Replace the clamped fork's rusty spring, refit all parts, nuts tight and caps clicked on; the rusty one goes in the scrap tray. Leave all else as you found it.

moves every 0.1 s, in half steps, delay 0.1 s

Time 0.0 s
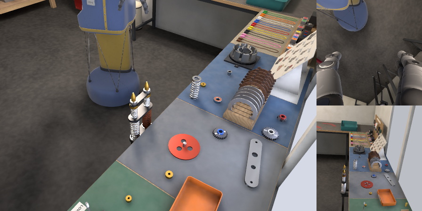C544 R464651642501600500599499487152t500408677i515590678m485590678e354545634

R501498502
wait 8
R498498501t500501500i500499500m500499500
R488496497500494500500t500509500i500491500m500491500
R473492488500488500500t500512500i500488500m500488500
R454486475500480500500t500511500i500489500m500489500
R436482465500474500500t500508499i500490499m500490499
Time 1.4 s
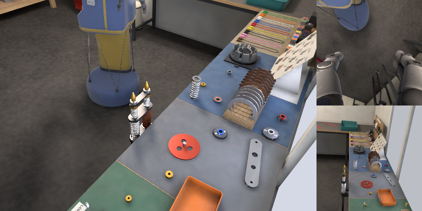C544 R461650640501600500600499492143t500416677i515582679m485582679e351544634

R424480459500468500500t500506499i500489499m500489499e423484510
R419480455500464500500t500506500i500489500m500489500e418482517
R419480455500466500500t500506500i500488500m500488500
R419478455500466503500t500507500i500488500m500488500
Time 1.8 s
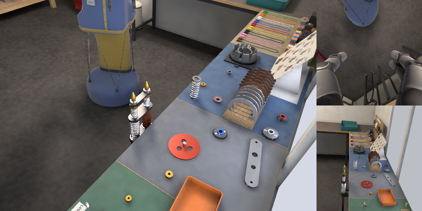C544 R445646631501600500599499516120t500426677i515568678m485568678e334541636

R420478453500464503500t500508500i500488500m500488500
R422480456498466501500t500509500i500488500m500488500e430486527
R419478455498466501500t500509500i500488499m500488499e431486531
R419478455498464501500t500509500i500488494m500488494e437488532
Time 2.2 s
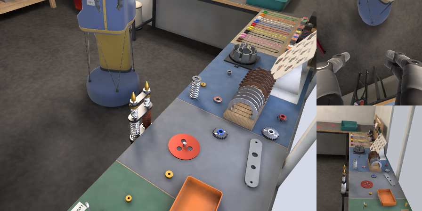C544 R426642620501600500591499542097t500435677i515554678m485554678e317539640

R421478454500464503500t500509500i500488488m500488488e441488531
R421478454500466503500t500510500i500487484m500487484e447488532
R422480456498466501500t500510499i500489488m500489488e450490533
R422480456498464501500t500512492i500497493m500497493e452490533
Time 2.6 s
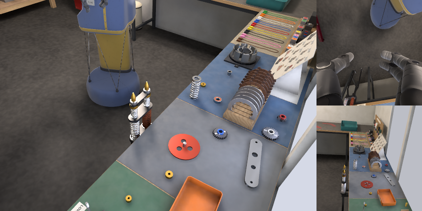C544 R408638610501600500576499565069t500446677i515537667m485537667e303536647

R421478454500464503500t500512487i500497498m500497498e458490534
R420478453500466503500t500512484e462492533
R421478454498466501500t500510491i500499500m500499500e465492534
R419478455498464501500t500507500i500494498m500494498e467490532
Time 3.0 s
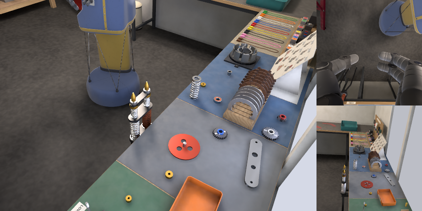C544 R389633599501600501556499583048t500462665i515532660m485532660e292534655

R422478456498464501500t500496504i500499500m500499500e474490529
R422478456498466501500t500499497
R426480458500468503500t500501495
R433480460500470503500t500502496
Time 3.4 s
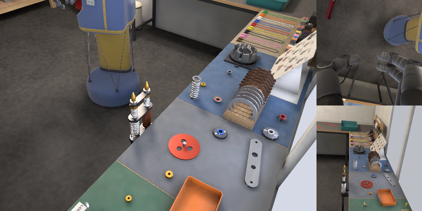C544 R371629589501600501531499595043t500464663i515529660m485529660e285533662

R451484471497476502500t500508497i500493497m500493497
R470488483497484502500t500502500i500501500m500501500
R487494492
hold
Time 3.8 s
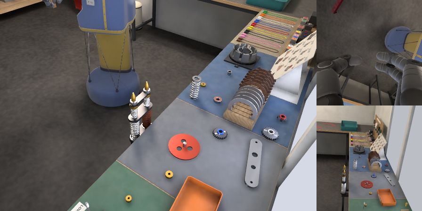C544 R359626582501600500514500599034t500470658i515527659m485527659e283531666

hold
R504498502500500500500t500499500
hold
B502499502
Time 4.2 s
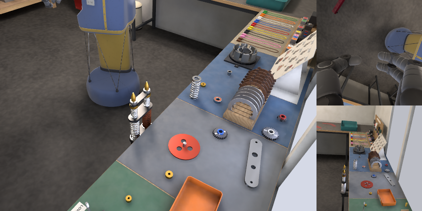C544 R358626582500600500513500599039t500469659i515530660m485530660e283531666

B506496505
B510493509
B514490513
B519488516
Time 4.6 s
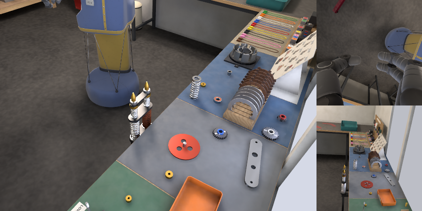C544 R359626579500600500512500599040t500468659i515531660m485531660e282531662

B523485520
B527483523
B531480527
B534478529
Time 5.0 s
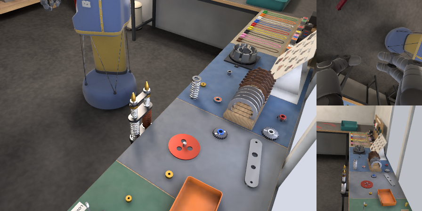C544 R361626568500600500506500600040t500468659i515531660m485531660e280531646

B538476532
B541475535
B545472538
B547470540
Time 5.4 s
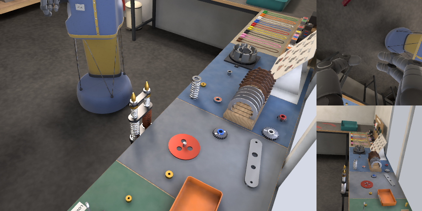C544 R366626550500600500496500600040t500468659i515531660m485531660e278531619

B549470542
B553468545
B555466547
B556465548
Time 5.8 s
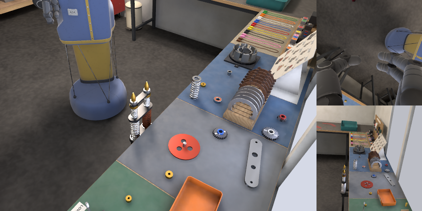C544 R376626527500600500483500598040t500468659i515531660m485531660e279531584

B558465549
B559465550
B561463552
B562462552
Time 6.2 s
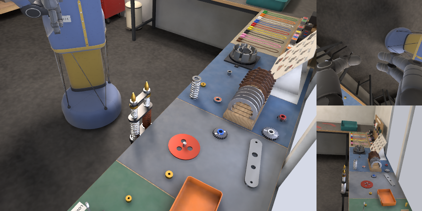C544 R390626503500600500468500595040t500468659i515531660m485531660e286531545

B562463552
B561464551
B560463551
B560463551
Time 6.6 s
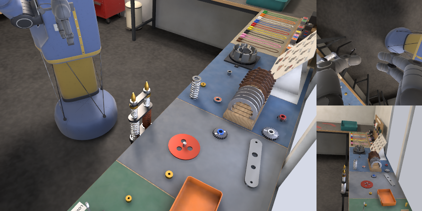C544 R410626479500600500453500588040t500468659i515531660m485531660e301531504

B558465550
B558465549
B557465548
B554467546
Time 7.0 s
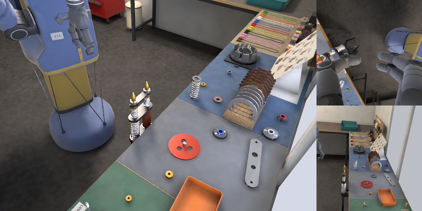C544 R432626460500600500440500580040t500468659i515531660m485531660e320531467

B551469544
B550469542
B547471540
B544473538
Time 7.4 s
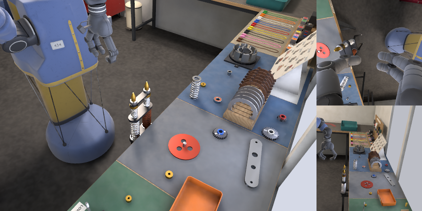C544 R454626446500600500430500571040t500468659i515531660m485531660e342531438

B540475534
B537476532
B534478529
B530481525
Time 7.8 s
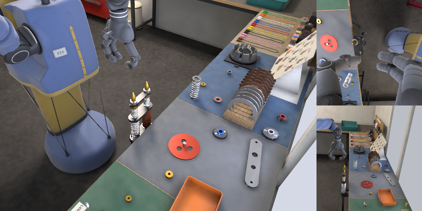C544 R473626437500600500422500563040t500468659i515531660m485531660e362531417

B526484522
B522486519
B518488516
B513491512
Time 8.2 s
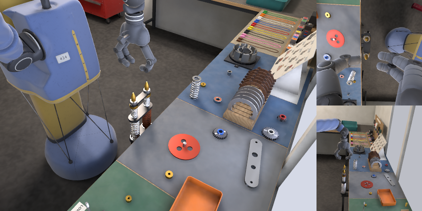C544 R485626432500600500418500557040t500468659i515531660m485531660e376531404

B509494508
B505497504
hold
hold
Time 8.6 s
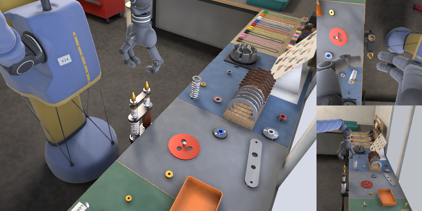C544 R490626431500600500416500555040t500468659i515531660m485531660e382531400

hold
hold
R501486504t500504500i500497500m500497500
R502476509501500502500t500505500i500495500m500495500
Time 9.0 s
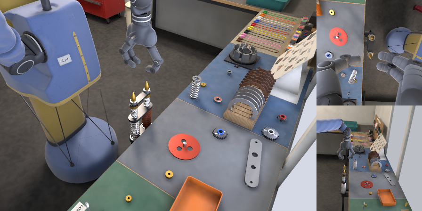C544 R490626431500600500416500555040t500468659i515531660m485531660e382531400

R506502521502500503500t500505500
R509538528501502504500t500503500i500495500m500495500
R514566532502502506500t500502500i500495500m500495500
R516578538505502506500t500502500e554536479
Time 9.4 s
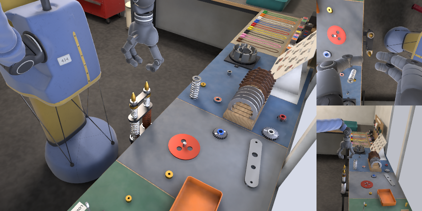C544 R491628434498600501417498556030t500473659i515526660m485526660e386532401

R511580532504502505500t500503500e548536477
R506576525502502503500t500503498i500497499m500497499e540538473
R501558514t500502499i500500501m500500501
R499536506t500502498i500497499m500497499
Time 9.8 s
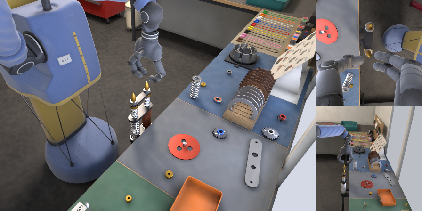C544 R494646441493600504418493557023t500476659i515522660m485522660e396539396

R500516503t500500501i500501501m500501501
Ri500501500m500501500
hold
hold
